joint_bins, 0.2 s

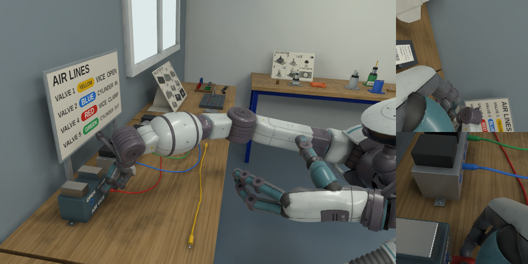R joints 138 15 -97 48 -103 94 -22, 1054 -148 47, 52 20 -83, -36 -83 -42, 0, tips 23 42 133, 27 69 135, 9 56 78. L joints 87 54 1 132 -103 69 -45, 639 219 393, 34 -93 16, -87 -24 43, 119, tips 21 14 152, 30 -130 154, 6 -130 154. Torso joints 227. Base. Camera 829 668 657, -9 -91 -41, -100 8 5

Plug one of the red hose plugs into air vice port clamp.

128 125 128 122 128 127 124 0 129 132 126 129 124 126 128 128 128 128 128 128 128 128 128 128 255 128 128 128 128 128 128 128 128 128 128 128 128 128
